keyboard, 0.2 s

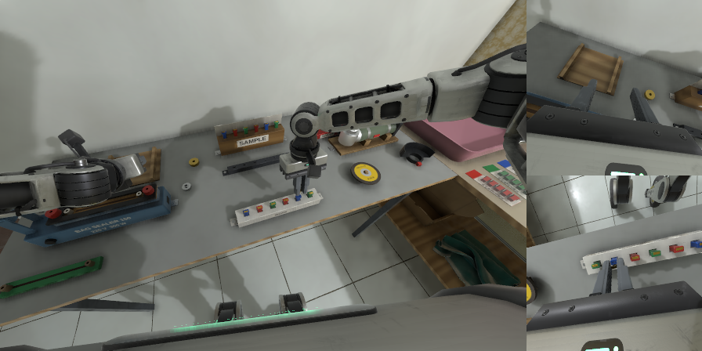R 108 427 281, 7 97 -21, -95 0 -31, 11. L -372 361 323, -35 57 74, 91 0 43, 60. Base. Head -6 52. Camera 515, 0 79 62, 100 0 0

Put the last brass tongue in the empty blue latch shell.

R> d1 f3 s1 x11
